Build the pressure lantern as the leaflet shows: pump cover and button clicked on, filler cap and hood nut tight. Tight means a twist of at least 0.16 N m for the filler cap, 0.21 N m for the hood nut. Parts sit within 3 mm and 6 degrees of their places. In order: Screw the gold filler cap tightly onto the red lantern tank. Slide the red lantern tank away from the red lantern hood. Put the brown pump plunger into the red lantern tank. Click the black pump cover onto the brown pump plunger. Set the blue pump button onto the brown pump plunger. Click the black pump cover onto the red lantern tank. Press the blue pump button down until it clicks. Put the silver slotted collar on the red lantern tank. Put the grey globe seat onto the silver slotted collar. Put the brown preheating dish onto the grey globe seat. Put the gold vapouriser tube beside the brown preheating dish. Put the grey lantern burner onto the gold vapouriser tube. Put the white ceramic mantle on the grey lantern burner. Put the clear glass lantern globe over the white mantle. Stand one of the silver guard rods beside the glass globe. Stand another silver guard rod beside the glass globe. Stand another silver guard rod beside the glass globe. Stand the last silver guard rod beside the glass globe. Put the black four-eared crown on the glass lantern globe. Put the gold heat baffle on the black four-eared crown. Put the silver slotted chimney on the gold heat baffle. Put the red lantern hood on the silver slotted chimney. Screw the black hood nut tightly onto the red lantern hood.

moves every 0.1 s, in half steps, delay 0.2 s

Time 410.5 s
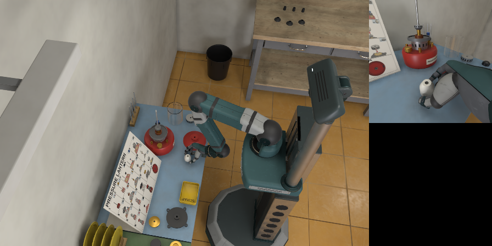C555 R502934497441577474460500592030t515516624i515578625m506544574e513816501

hold
Ri500495500
Rt500504500i500495500
Rt500504500i500495500
Ri500495500
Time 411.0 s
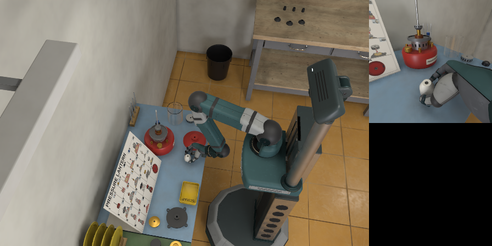C555 R502934497441577474460500592023t515520624i515573625m506544574e513816501

Rt500504500i500498500
Rt500502499i500497499
Rt501506499i501493499m500500498
Rt501509498i502489497m500500497
R500498500i501490498m500500497
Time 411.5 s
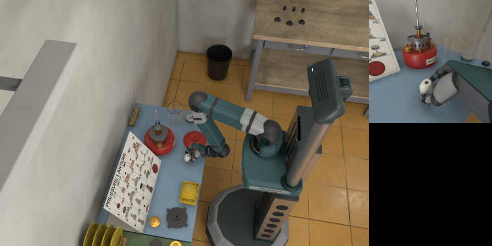C555 R502934497441577474460500592019t515523624i515570626m506544574e513816501

R500488500t501511498i501490498m500500497
R499474503m500500497
R490450512500502500500m500500497
R481430520m500500497
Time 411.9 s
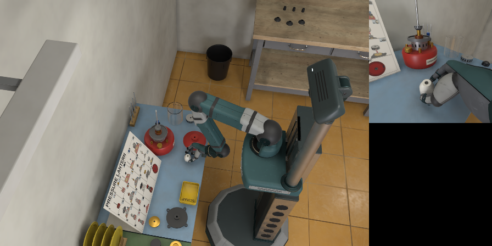C555 R502933497441577474460500592018t515523624i516569625m506544571e513815501

R470412530500504500500
R466404539500506500500t501510498m500500497
R467398545500508500500
R472398547500508500500m500500497
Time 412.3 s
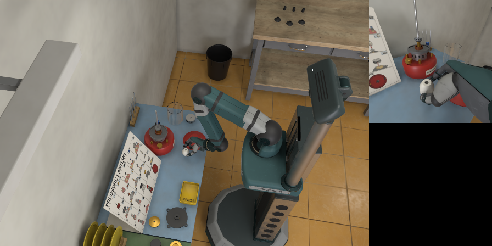C555 R498920500441577475461500592018t515523624i515569625m506544567e517799501

R476398547500508500500
R478398546500508500500
R473398545500506500500m500501499
R466398544500504500500
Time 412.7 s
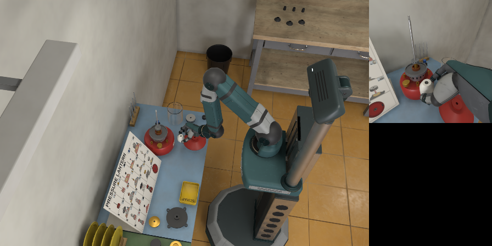C555 R492899510439577478466500594018t515523624i515569625m506544564e530773498

R457400539
R452400537500502500500
R449402536
R446406535
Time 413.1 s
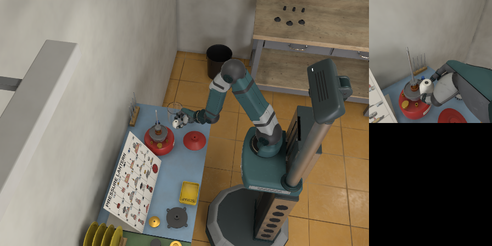C555 R486879519439577480470500595018t515523624i515569625m506545563e547755491

R446414531502498499500
R450424525
R461446515
R473468509
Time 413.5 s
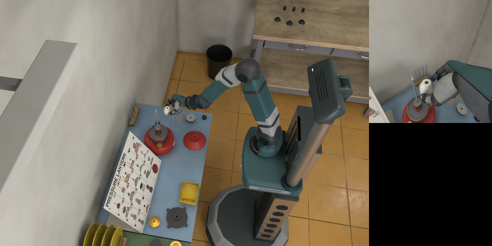C555 R475860525439577480470500595018t515523624i515569625m506545563e559747484

R486488503501500502500
R496496500
hold
R500500500500500500500
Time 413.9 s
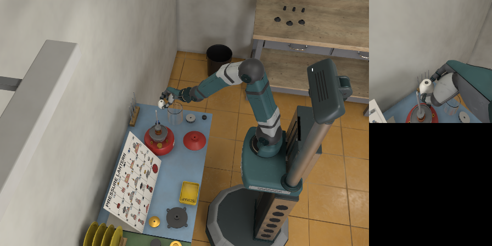C555 R469852528439577480469500595018t515523624i515569625m506545563e561746482

hold
hold
hold
hold
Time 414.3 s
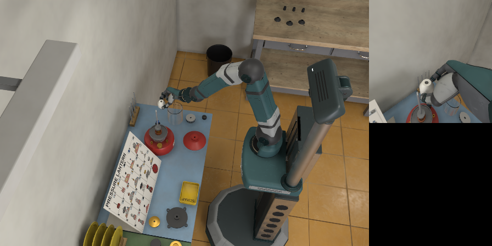C555 R469852528439577480469500595018t515523624i515569625m506545563e561746482

R495500498
R486502494500498500500
R475504490500496500500
R467504487500494500500
R470502488500494500500
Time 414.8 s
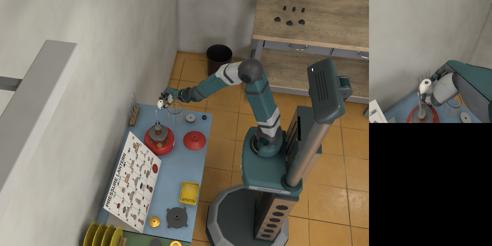C555 R468852527439576480468500595018t515523624i515569625m506545563e560747482

R478502491
R489504496
R497508499
R500514500
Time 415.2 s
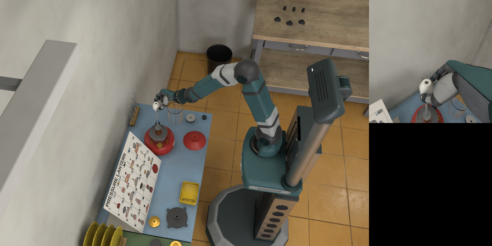C555 R462853525440577477465500594018t515523624i515569625m506545563e557748483

R500518500
R500522500
R500530500
R500548500
